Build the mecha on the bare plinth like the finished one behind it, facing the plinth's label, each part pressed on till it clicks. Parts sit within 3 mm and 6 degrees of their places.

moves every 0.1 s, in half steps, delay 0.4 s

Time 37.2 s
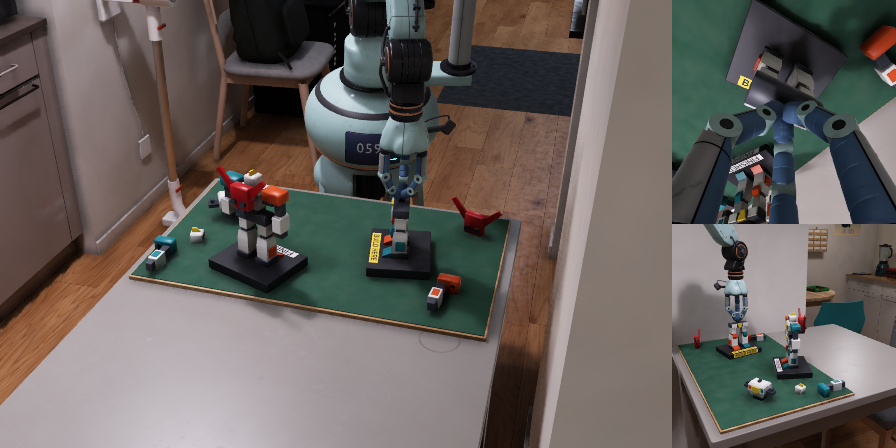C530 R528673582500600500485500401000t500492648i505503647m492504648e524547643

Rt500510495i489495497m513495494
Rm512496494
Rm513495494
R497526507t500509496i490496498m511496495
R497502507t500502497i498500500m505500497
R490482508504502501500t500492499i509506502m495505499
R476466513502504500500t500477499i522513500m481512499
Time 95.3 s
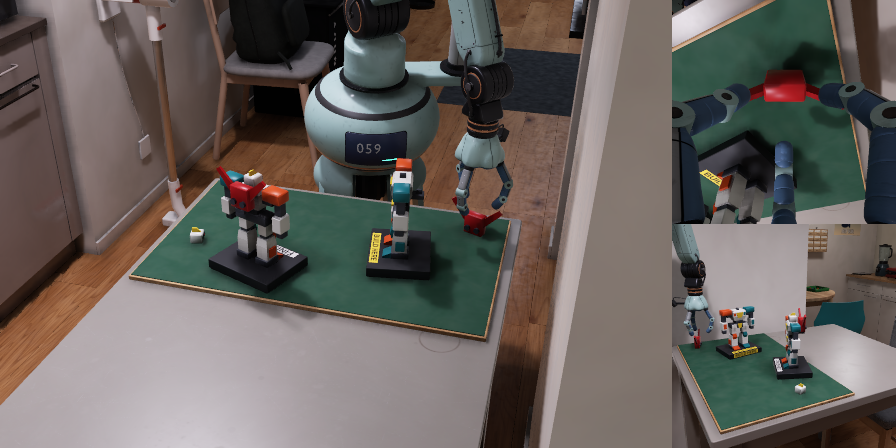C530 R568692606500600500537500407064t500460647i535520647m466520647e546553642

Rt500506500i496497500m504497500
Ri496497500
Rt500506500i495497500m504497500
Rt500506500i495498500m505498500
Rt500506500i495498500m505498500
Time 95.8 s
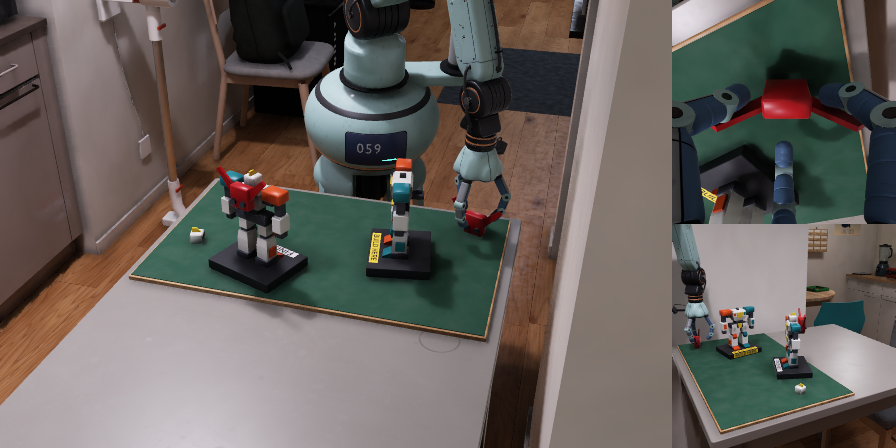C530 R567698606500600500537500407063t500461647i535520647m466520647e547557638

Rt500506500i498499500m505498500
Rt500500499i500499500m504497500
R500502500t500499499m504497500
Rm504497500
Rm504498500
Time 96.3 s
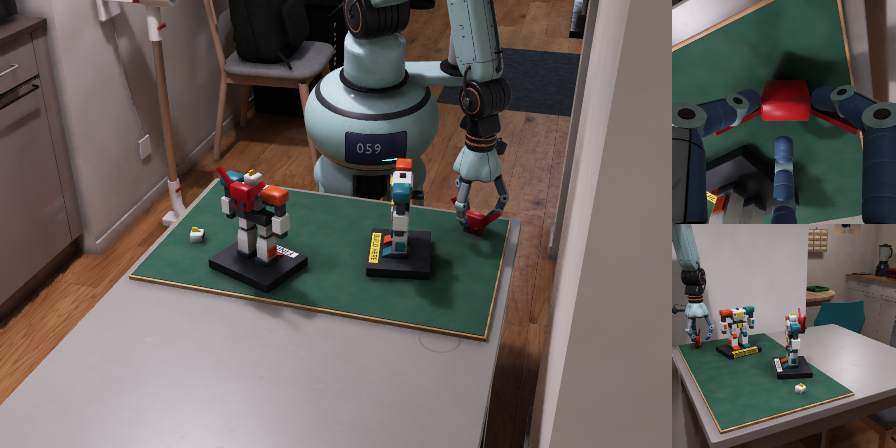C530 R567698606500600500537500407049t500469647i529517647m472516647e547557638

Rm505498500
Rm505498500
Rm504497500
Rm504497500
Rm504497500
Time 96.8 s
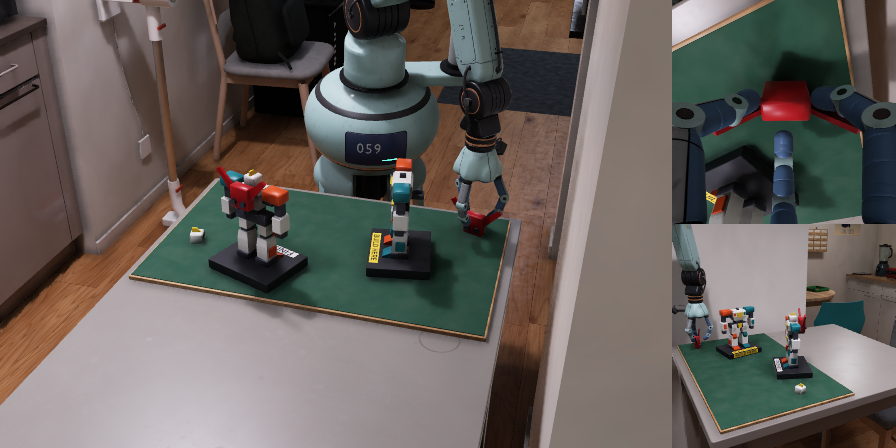C530 R567698606500600500537500407044t500469647i530517647m478512647e547557638

Rm505497500
Rm505497500
Rm505497500
Rm505497499
Rm505497499
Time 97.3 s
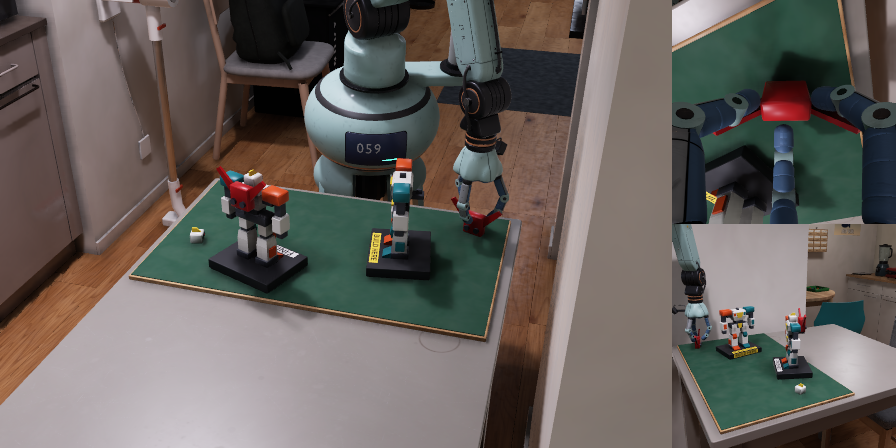C530 R567698606500600500537500407039t500469646i530517647m484509647e547557638

Ri498499499m501500499
Rt500505499i493496498m505497497
Rt500509497i487493496m510495494
Rt500512496i485491494m513493492
hold
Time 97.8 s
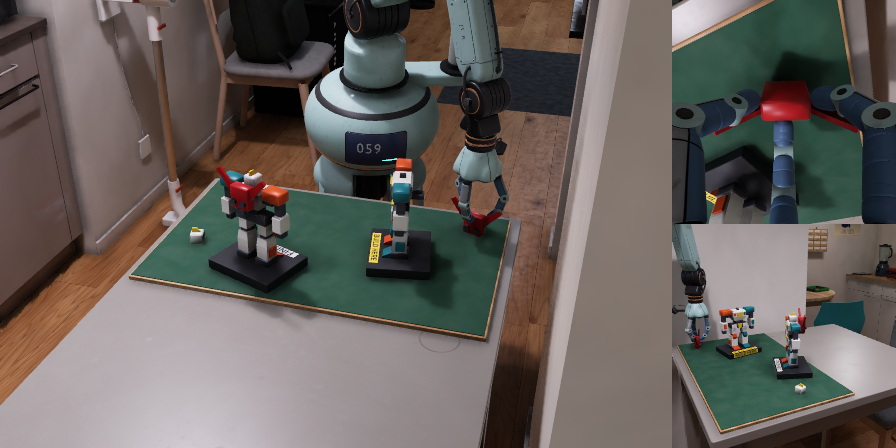C530 R567698606500600500537500407034t500469646i530517647m491505647e547557638

hold
R500470500500490498500i487492495
R498440498500478500500
R493426495500458500500
R488424492502438500500
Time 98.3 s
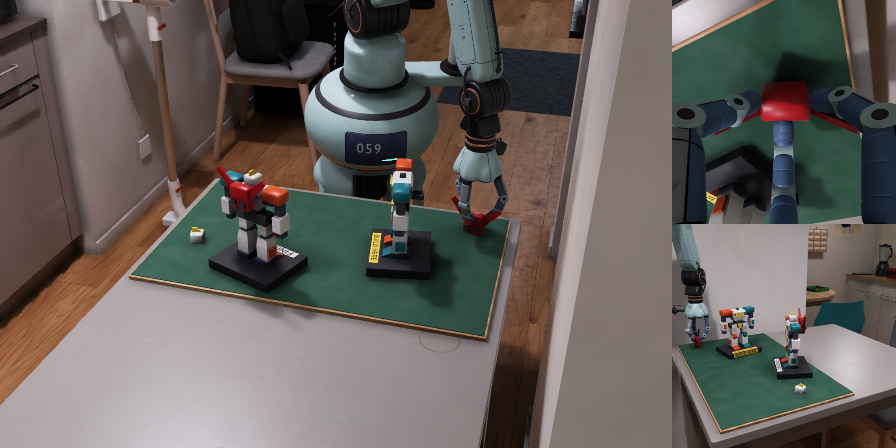C530 R567698606500600500537500407030t500471646i527516646m492504646e547557638

R483428485502428500500
R480436482500426500500
R475446479500426500500
R470450476500424502500
R467456472500424502500
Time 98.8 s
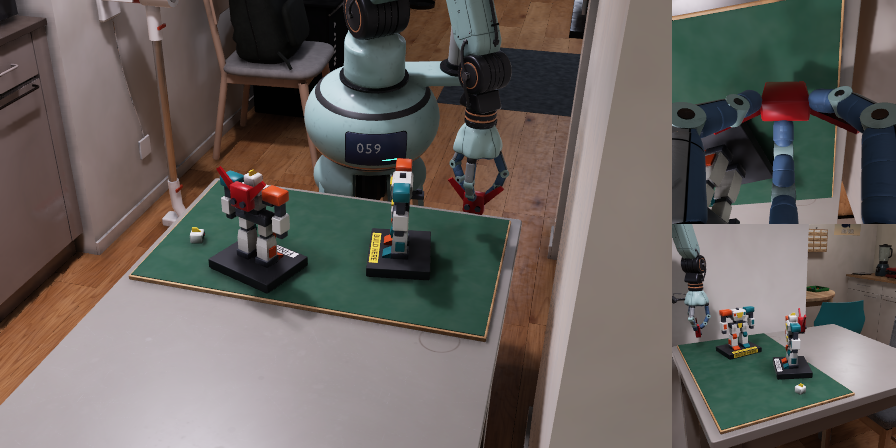C530 R566684605500600500563500422030t500471646i527516646m492504646e542548646

R463460471500424500500i488491495
R460466468500424500500
R458470466500426500500
R455472463500426500500
R453472461498426500500
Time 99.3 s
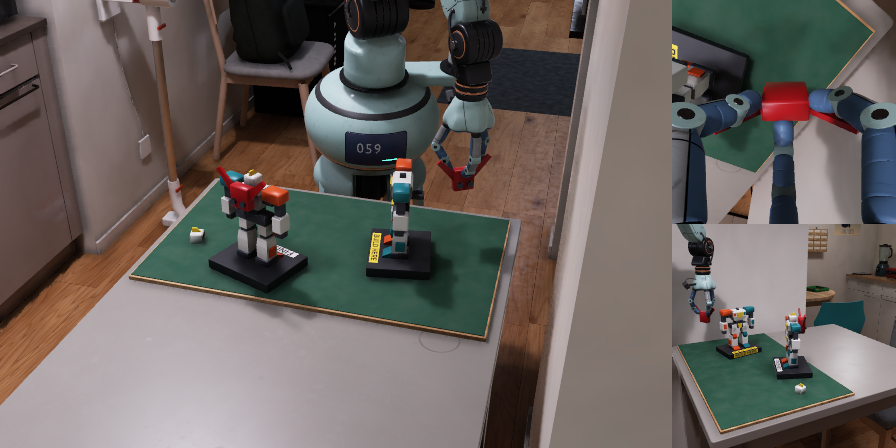C530 R559669599500600500598500481030t500471646i527516646m492504646e536542653

R453474461498430500500
R455476463500438502500
R460488468500450502500m511493493
R468498474500464500500
R483502487500482500500
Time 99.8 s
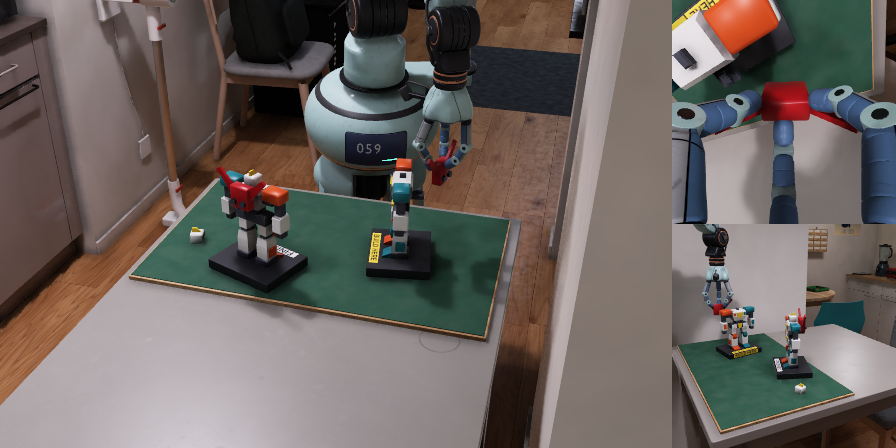C530 R548661590500600501591500542030t500471646i527515646m492504646e530541653

R495500495498494500500
hold
hold
R500502498498500502500
R501504496
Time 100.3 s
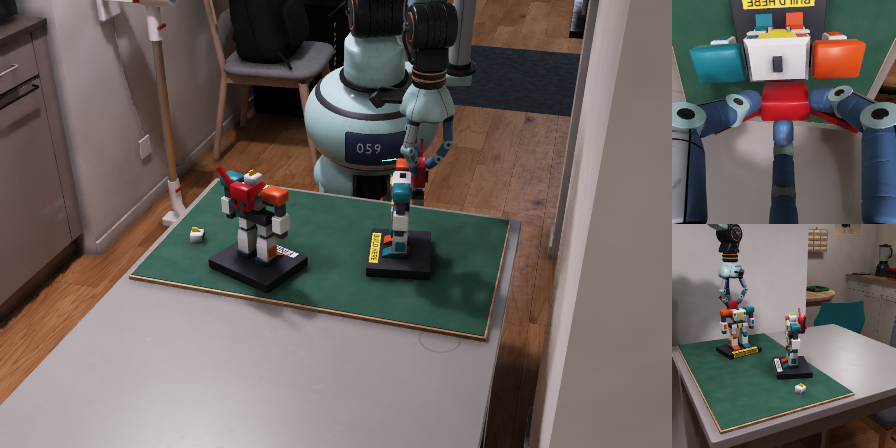C530 R538657582500600501562499578030t500471646i527515646m492504646e527542650

R501510496
R500512498m511494494
R500512498
R500510500
R500510500
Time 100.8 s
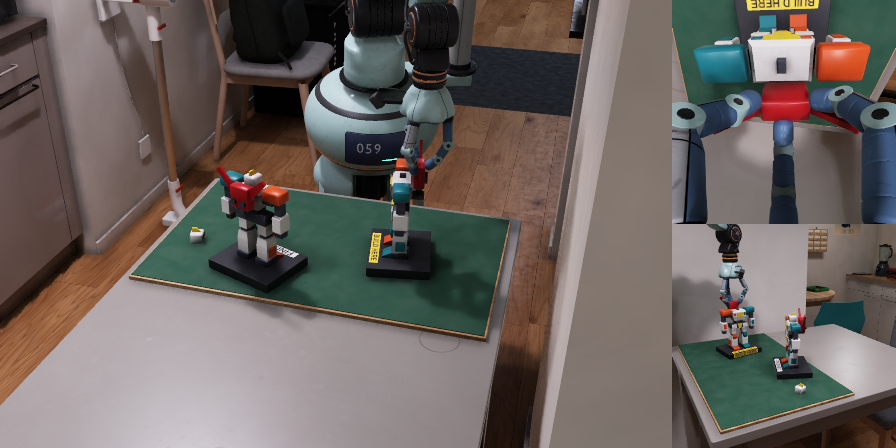C530 R538658581499600499562501579030t500471646i527516646m492504646e527542650

R500512500
R502512500500500502500
R504514501
hold
hold
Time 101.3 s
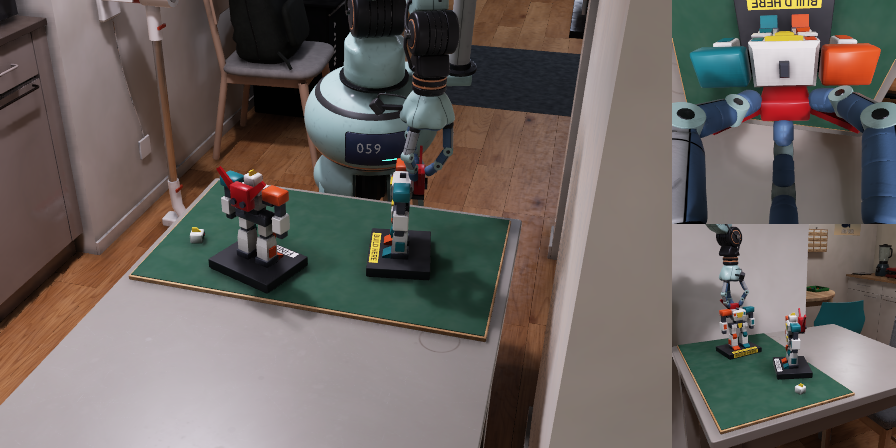C530 R538660581499600499562501579030t500471646i528516646m492504646e527543648

Ri488491496m509494494
hold
Rt500514495i484489495m512492493
R500512500t500523490i474484487m521488484
R500516500t500527487i469481483m526485479
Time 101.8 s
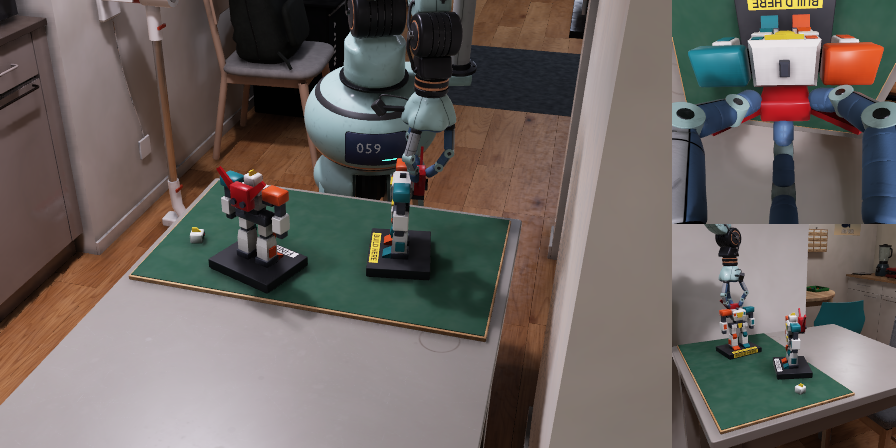C530 R538661581498600499562502579030t500471646i528515646m492504645e528544648

R500518500i468481483
R500522502
R500528502t500525489i467482482m527484476
R500532502
R500530502
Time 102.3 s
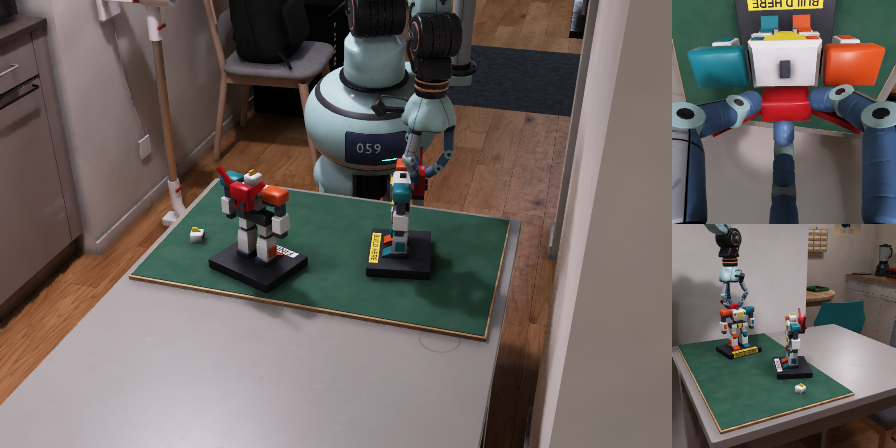C530 R538662581497600499562502579029t500472645i528515645m494504645e528544648

R500534502
R500536502502500498500
R500538502
hold
hold
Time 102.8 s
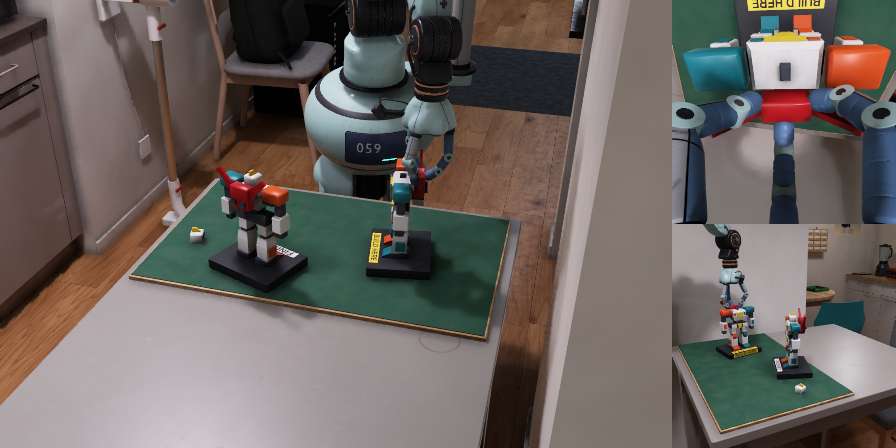C530 R538663581497600498562503579028t500472645i527515645m494504644e528545647

R498516502
R498500502t500519493i475486490m521488485
R498500500t500507498i491495498m508496496
R500500500t500499500i500500499m500500499
R500498500t500498499i502501499m498501499
R500494500t500496499i503502499m497502499
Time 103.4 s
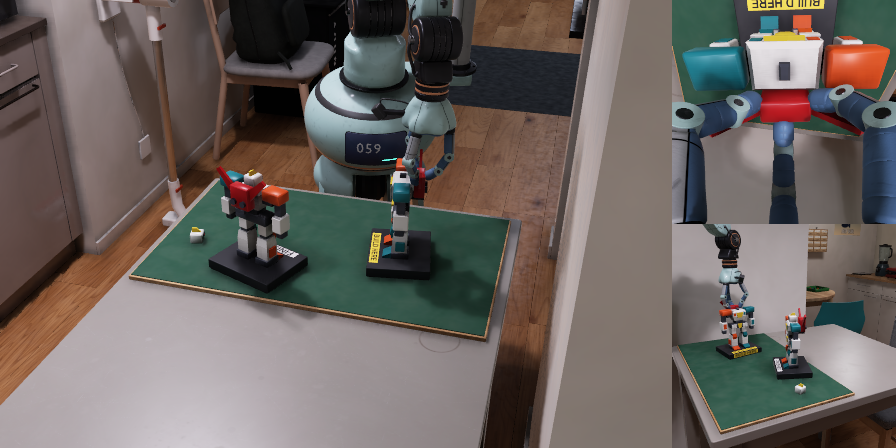C530 R538663581497600499561503579028t500471645i527515645m494503644e528544647

R500484500t500488500i510507501m478513501
R500476502t500485501i513509502m473516502
R500472502t500492501i508506501m478513502
R494470501500502500500t500506501i494497501m504498501
R462466506500516500500t500511501i490494501m509495501
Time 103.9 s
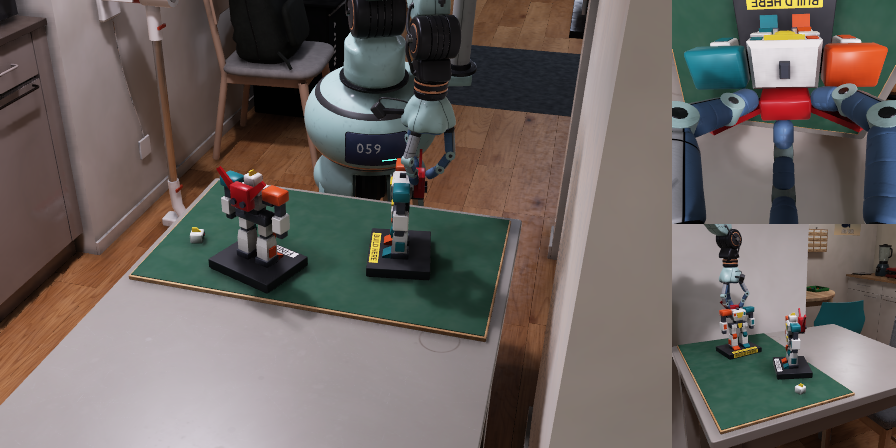C530 R538662581498600499562502579036t500467645i531516645m490505644e528544648

R427464511500532500500t500511500i490494500m510494500
R397474516500550498500t500512500i489494500m511494500
R381490517500562498500t500512500i489494500m510494500
R375500518500570500500t500512500i489494500m505497500
R379502520500576500500t500512500i489494500m505498500
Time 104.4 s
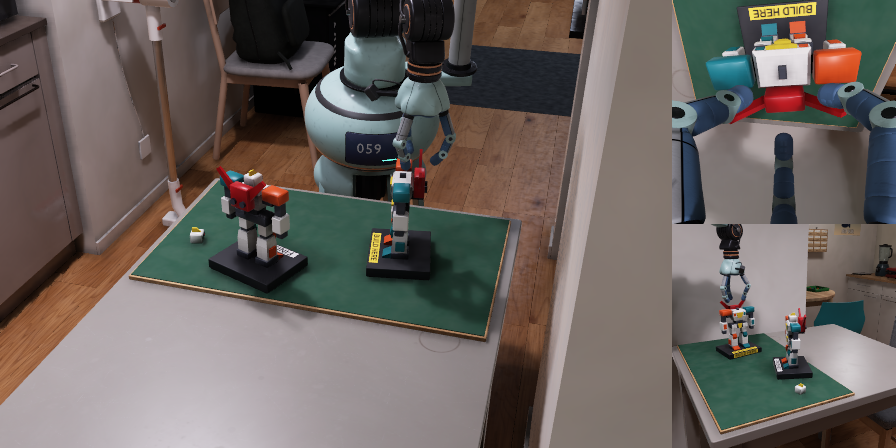C530 R533653582498600499568502573051t500464647i533519647m476514647e526541652

R383502519500578502500t500505500i490494500
R385500518500578502500t500505500i495497500
R391500517500578500500t500503499i497498498m504497498
R391502517500578500500t500511496i489493493m512492493
R395502516500578500500t500501500i499499500m499500500
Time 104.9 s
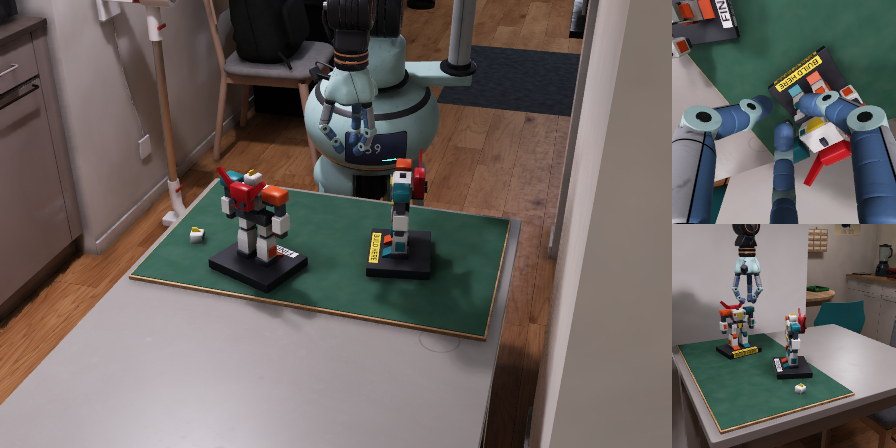C530 R501651587499600499598501519020t500482647i518510647m486508647e516538657

R395504516500578500500
R397510514500578502500m494504503
R397518516500578502500
R399526515500578500500
R399536515500578500500
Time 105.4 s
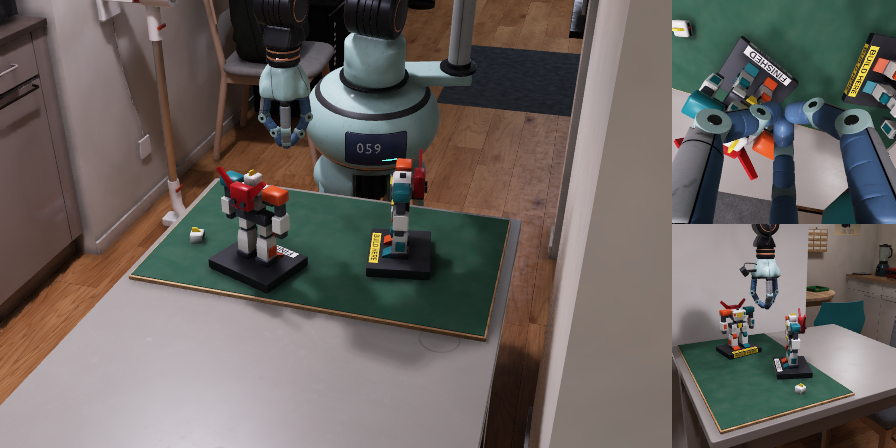C530 R472651592500600499586500449005t500489645i510505645m492504645e506539657

R401550515500578500500
R405564514500578500500
R413582512500578500500
R425596512500574502500
R445602510500564502500
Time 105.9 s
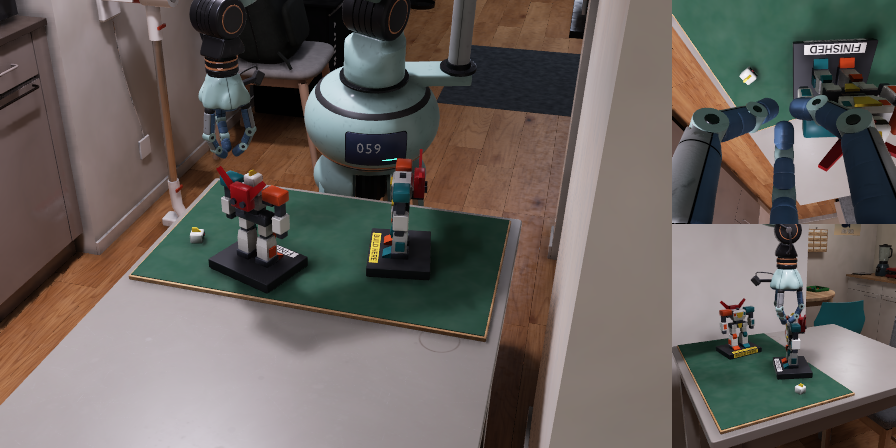C530 R444658596500600500529500404012t500486646i513507647m488507646e492546652

R464602506500554502500
R482586502500540502500
R494562499498526502500
R500532500498512500500
R502510502
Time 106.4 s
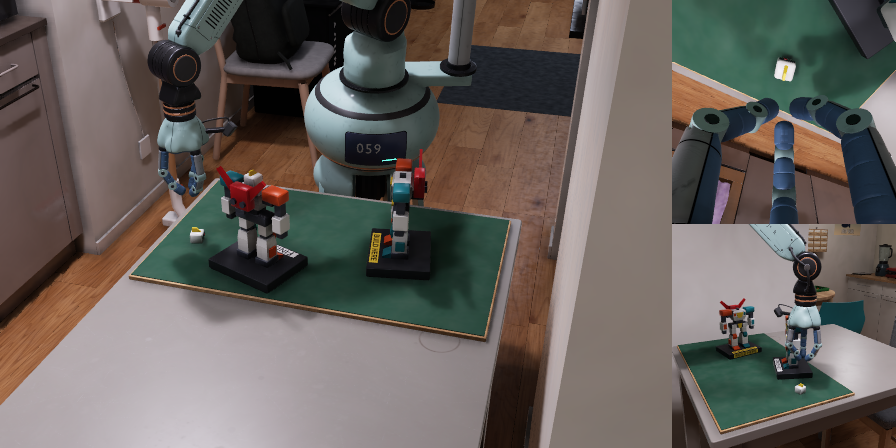C530 R424682599501600501463501407012t500486646i513507647m488507646e475562645

hold
hold
R506510501500502500500
R511522502
R509528502500502500500
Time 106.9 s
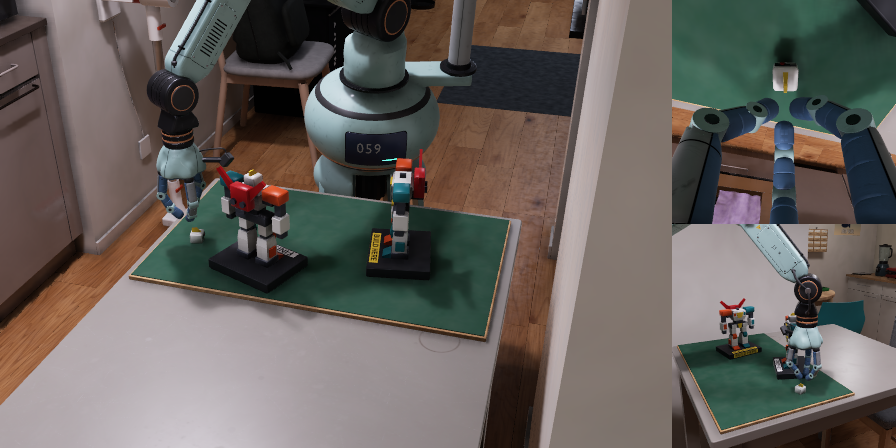C530 R423693600500600500449500414012t500486646i513507647m488507646e470570641

R504528501
R502526502
R500522500
R500514500
R500508500
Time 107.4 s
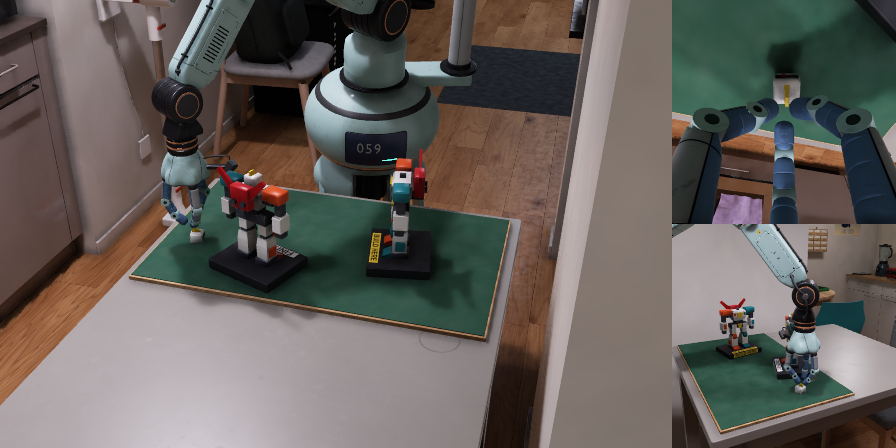C530 R424698600500600500447500415012t500486646i513507647m488507646e470572640

hold
Ri501501501
hold
Ri501502502
hold
R498502502
R498498502
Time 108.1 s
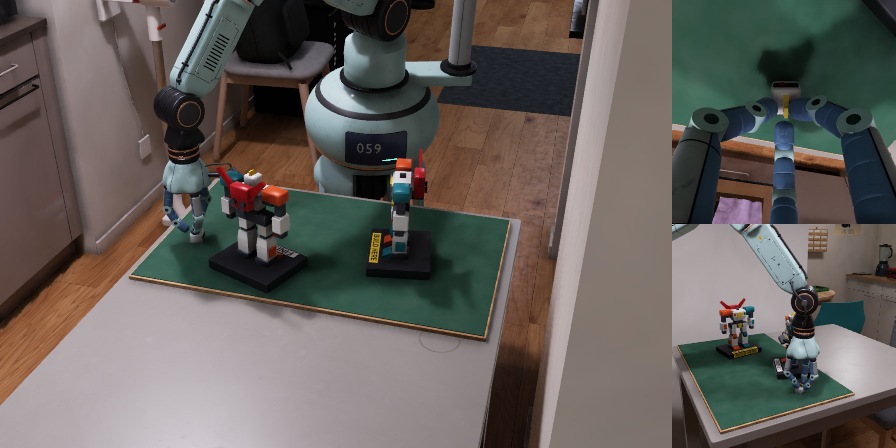C530 R425701600500600499447500415012t500485647i512506646m488507646e469574639

R500498500i501502502
R500500500i501502501
hold
Rt500505500i495498500m504497500
Ri495497500
Rt500505500i495497499m504497500
Rt500505500i499499499m505497500
Rt500501500m505498500
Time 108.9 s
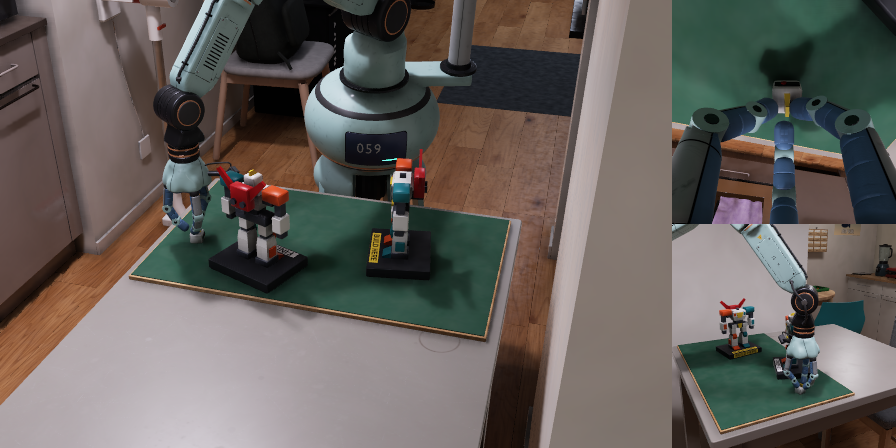C530 R425701600500600500447500415012t500486647i512507647m488507646e469574639

Rt500501499i498499499m501499499
Rt500504497i493496496m505497496
Rt500506497i491494495m506496495
Ri492495496
R500496500
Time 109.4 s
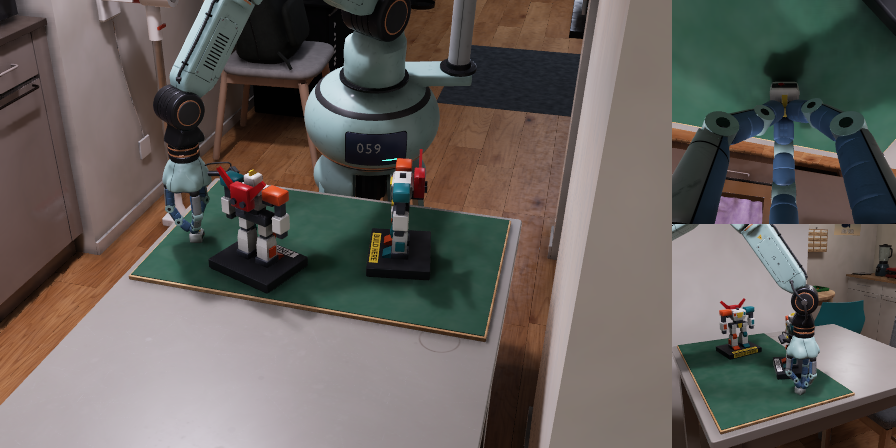C530 R425701600500600500447500415003t500491647i509506647m492504648e469574639

R500470500500494502500
R504438499500484502500m506497497
R512408498500468500500t500506497i493495496
R520392498500450500500
R534388495500436500500i492495495m507496496
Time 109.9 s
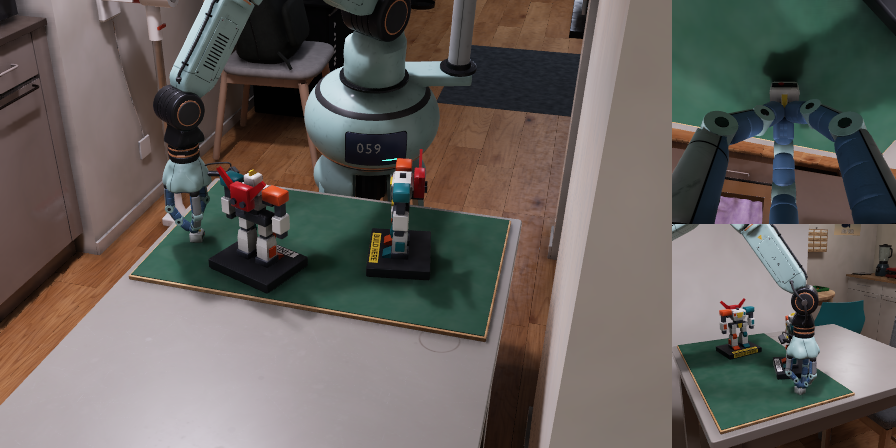C530 R425701600500600500447500415000t500492646i507505646m493503646e469574639

R548392494502430500500t500507496i491494494m508496495
R559402489502426500500
R569416489502426500500
R577432488502426500500
R583442486502424500500
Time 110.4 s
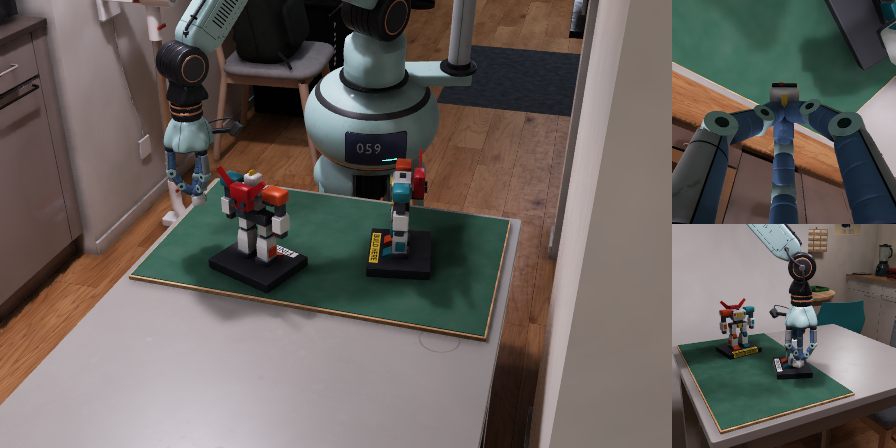C530 R429677599499600499481499402000t500492646i507505646m493503646e478558646

R587454486500424500500
R589466485500428500500
R593476484502426500500
R593486484502426500500
R595492484502424500500
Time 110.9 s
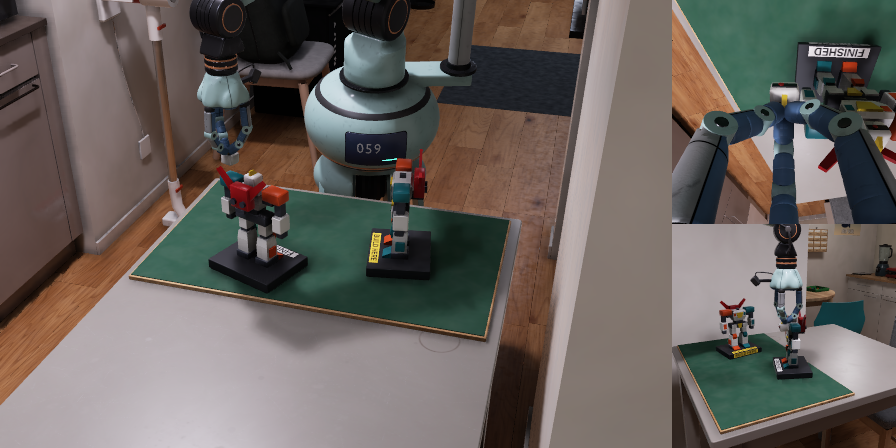C530 R446656597499600500542500409000t500492646i507505646m494503646e494544653

R593496484502426500500
R597500485502426500500
R599500483502428500500
R603500482502426500500
R606500481500426500500
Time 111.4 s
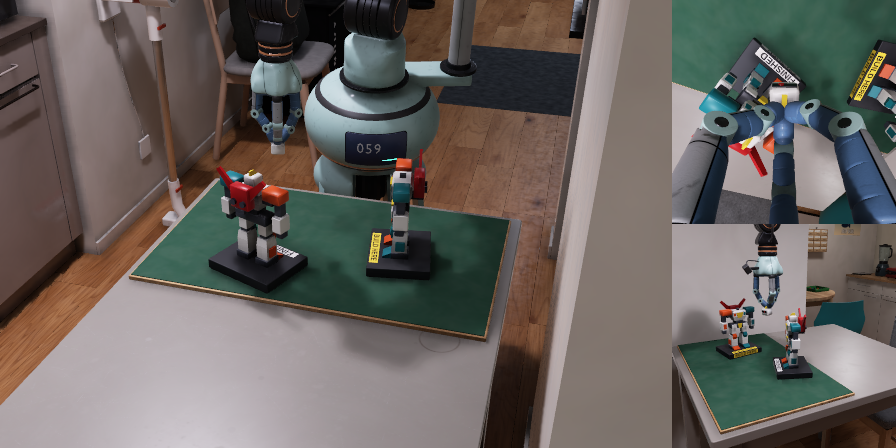C530 R473649592498600500594502465000t500492646i507505646m494503646e506539658

R611500483500428498500
R615500482502430498500i491493495
R611502483502436500500
R597504484502448500500
R573512489502462498500
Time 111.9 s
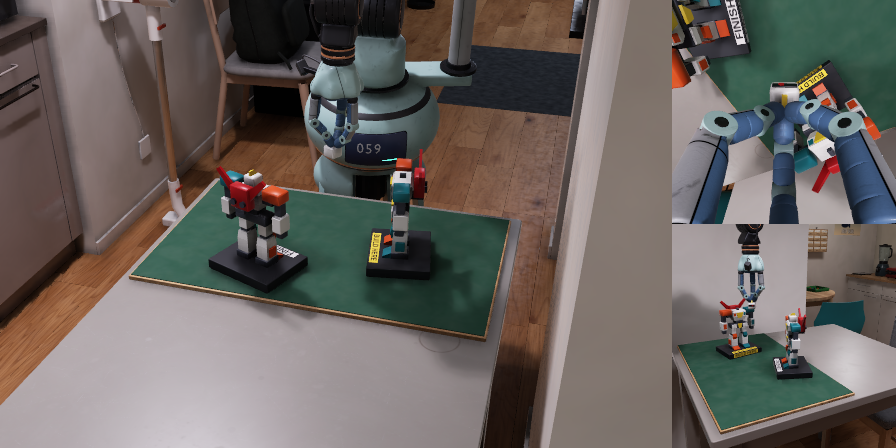C530 R500649587497600500594503533000t500492646i507505646m494503646e515537658

R549518492500476498500
R524514497500488498500
R508506498
R500500500
hold
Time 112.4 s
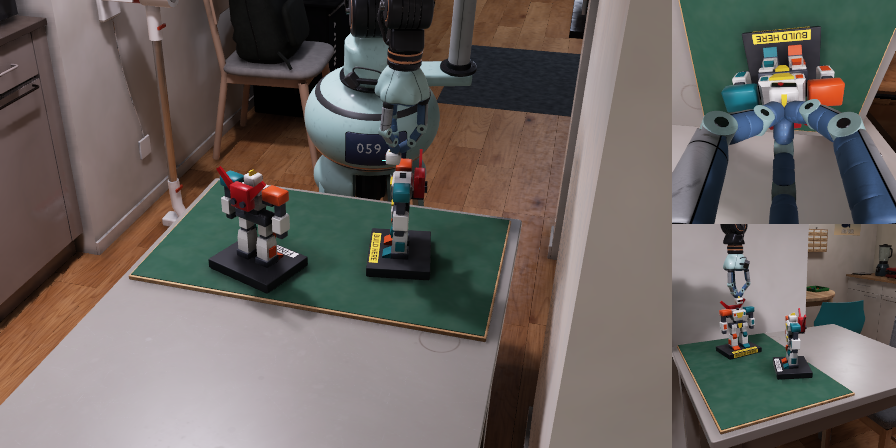C530 R527650583497600500564502577000t500492646i507504646m494503646e524539655

hold
hold
R500502498500500502500
R498504498500502502500
R498508498500502502500
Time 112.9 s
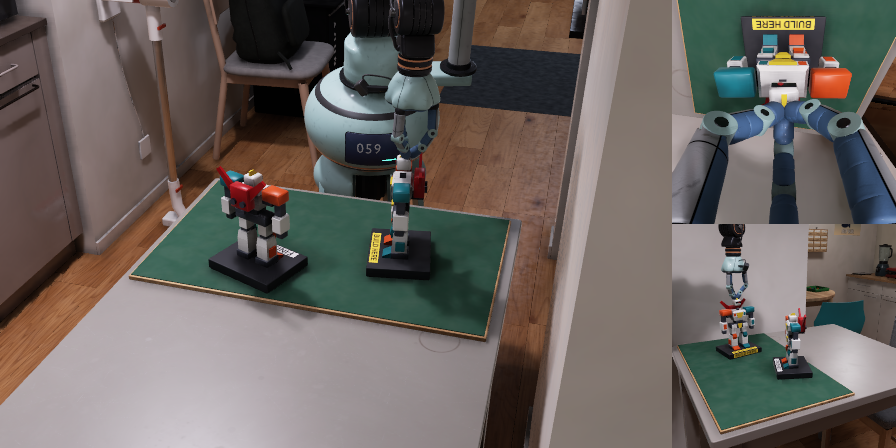C530 R531652582498600500559501580000t500492646i507504646m494503646e525540654

R500512498
R500512498
R500510500t501508496i491492494m507496496
R500510500
R500512500
R500512500
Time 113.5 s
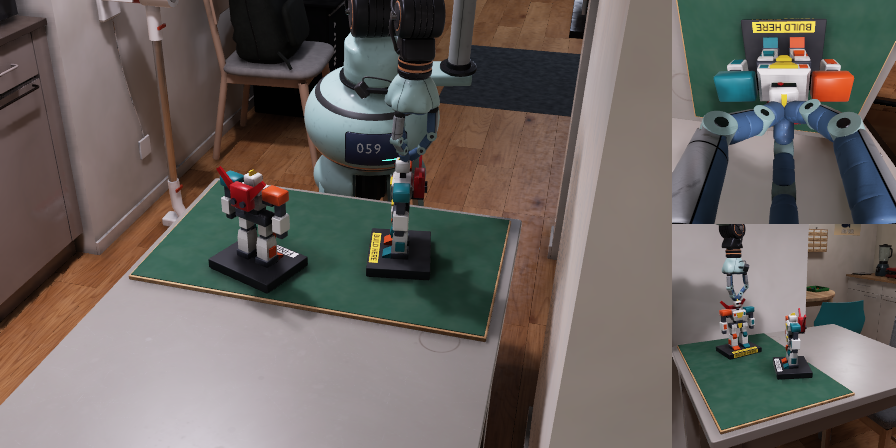C530 R530654582496600500560502580000t500492646i507504646m494503646e525541652

R500514500
hold
hold
R498518500
R498522500
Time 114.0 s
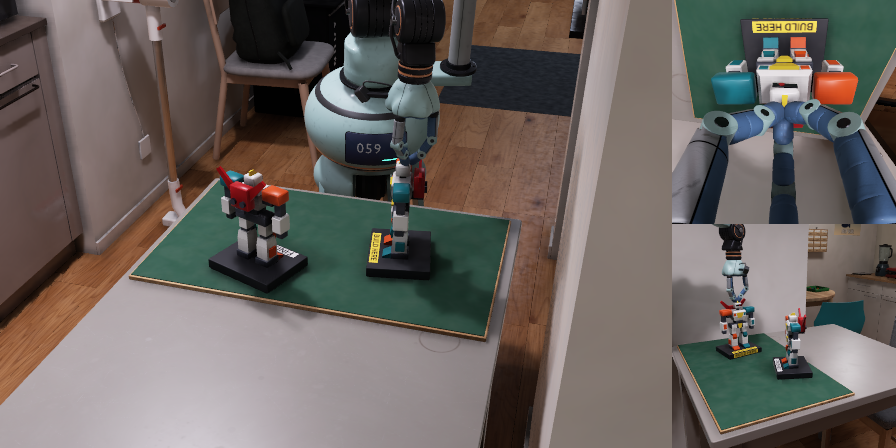C530 R530655582496600500560502580000t500492646i507504646m493503646e525541652

R498528500t500507497i491494495m509496495
R498530500
R498532500
R498530500
R498532500
R500534500
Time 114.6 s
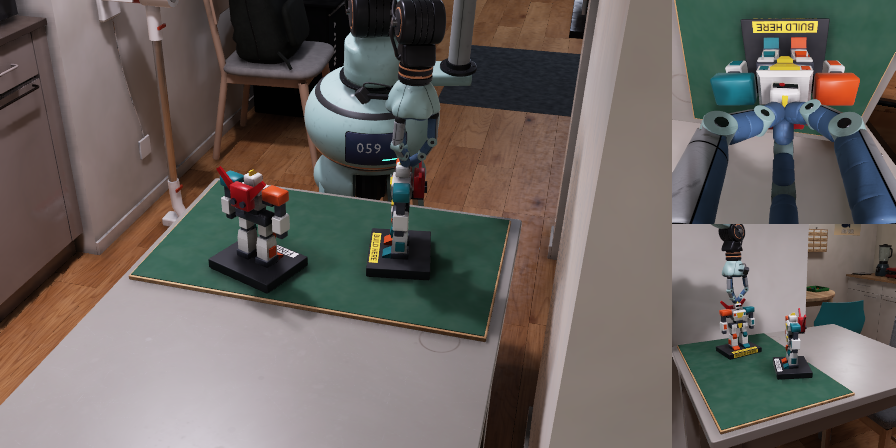C530 R530656582496600500560503580000t500492646i507505646m493503646e525541651

hold
hold
R498518502
R498502502t500505498i493495497m507496497
R500500500t500502499i498498499m502499499
R500500500t500499500i501501500m499501500
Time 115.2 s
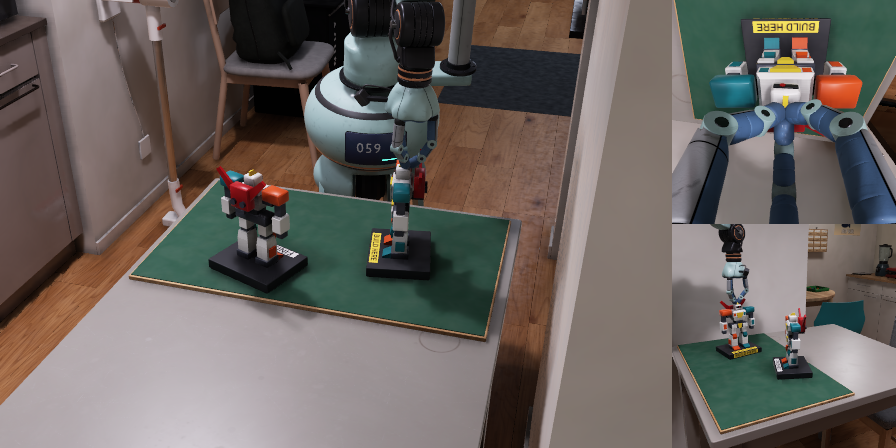C530 R530657582497600499560503580000t500493645i507505645m494504645e525542650

Rt500497499i503502499m497502499
Rt500495499i504502499m496503499
Rt500487500i511506500m489506500
Ri509504501m490506501
Ri507503501
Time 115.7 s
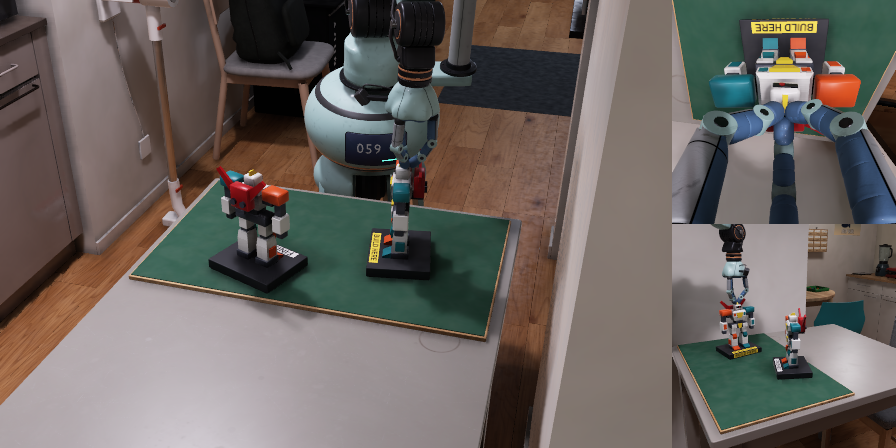C530 R530657582496600500560502580002t500491646i508506646m492504646e525542651

Rt500498501m497502501
hold
R500498500t500493500i507504500m494504500
R500484502t500481500i517509500m484509500
R499468506t500471500i526515500m474515500
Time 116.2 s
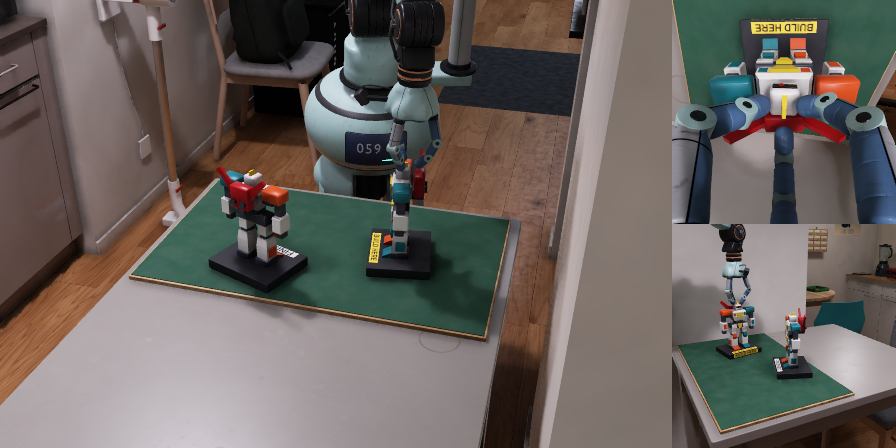C530 R530657582496600500560502580026t500478646i518511646m482510646e525542651

R498458521t500465500i531518500m468518500
R498458537t500463500i534520500m466520500
R496458550t500471500i529517499m471517499
R494460559
R495460562t500492499
R494464560i502501500
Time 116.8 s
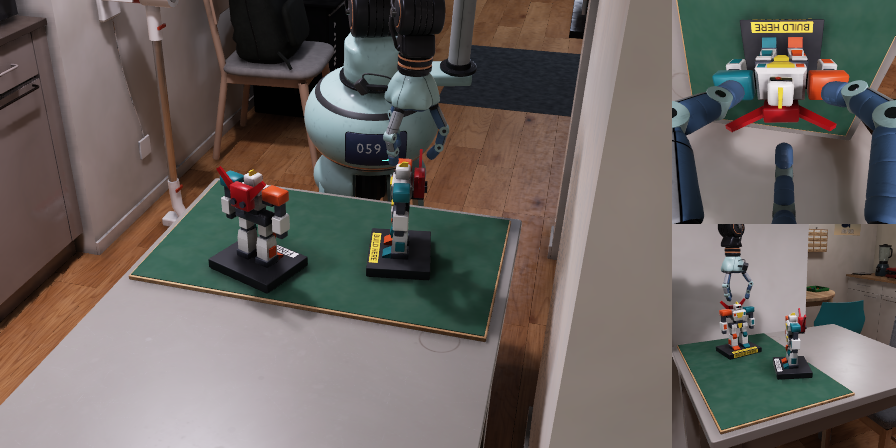C530 R530651584496600500560502580082t500449647i542524647m458524647e525539655

R496466556m499500500
R496470550t500499500
R497474544
R498478537
R498480529
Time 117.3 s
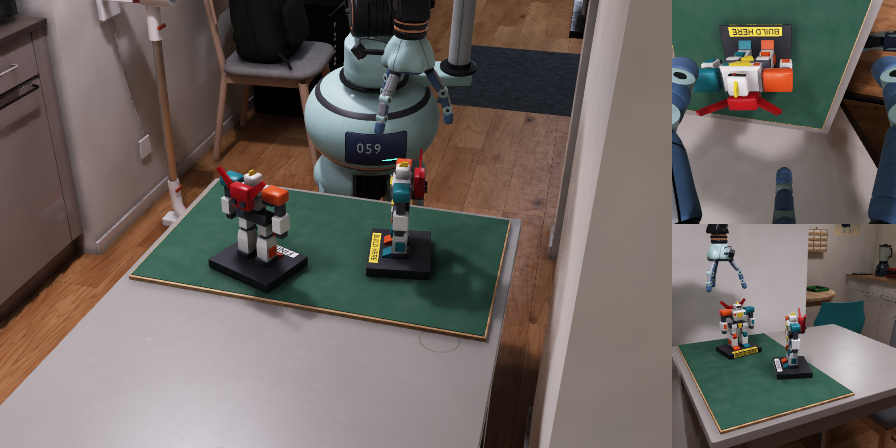C530 R529641597496600500560502580142t500420647i571541646m429541646e523531673

R498484521
R499492513
hold
hold
hold
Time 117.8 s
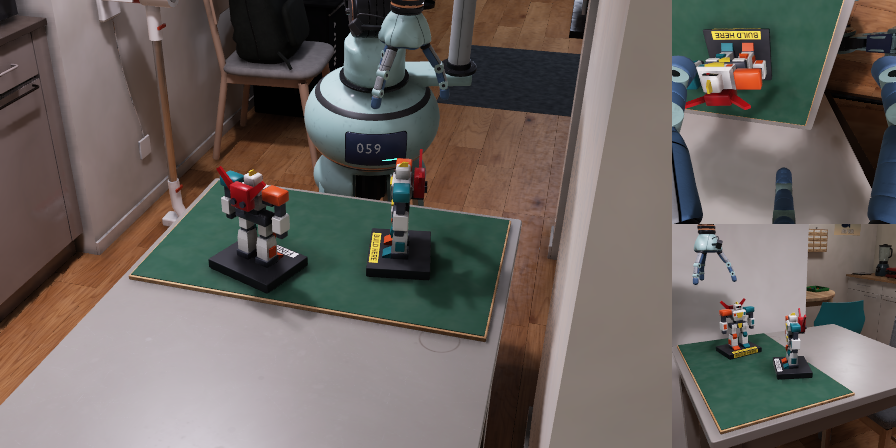C530 R528633610496600500560502580142t500418647i571541647m429541646e521527686

hold
hold
hold
hold
hold
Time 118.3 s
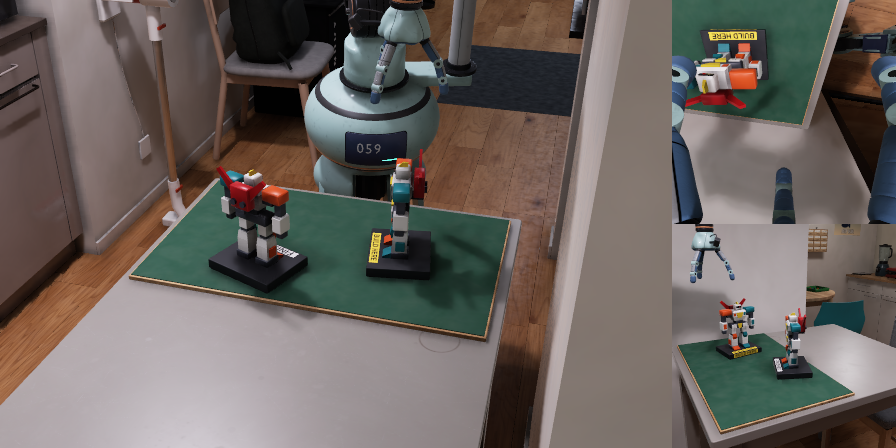C530 R528632612496600500560502580142t500418647i571541647m429541646e521527688

hold
hold
hold
hold
hold
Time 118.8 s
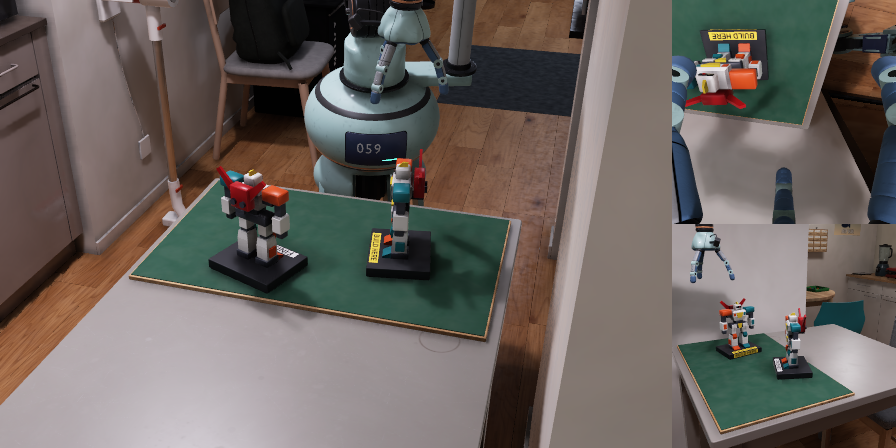C530 R528632612496600500560502580142t500418647i571541647m429541646e521527688

hold
hold
hold
hold
hold
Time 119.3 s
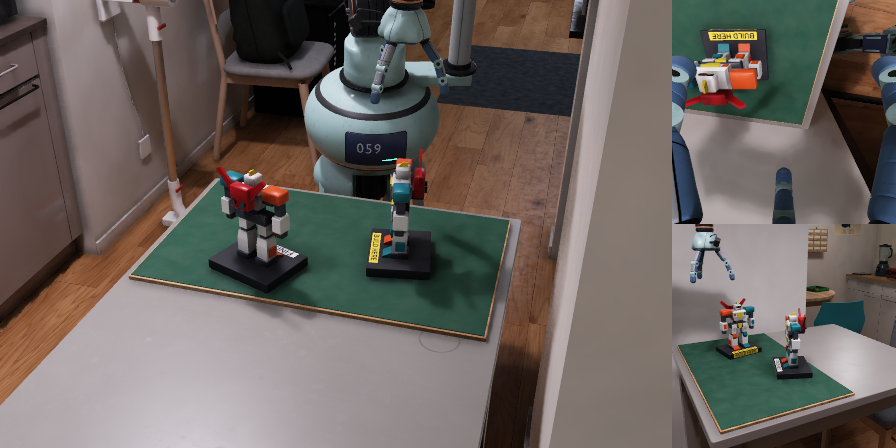C530 R528632612496600500560502580142t500418647i571541647m429541646e521527688

done
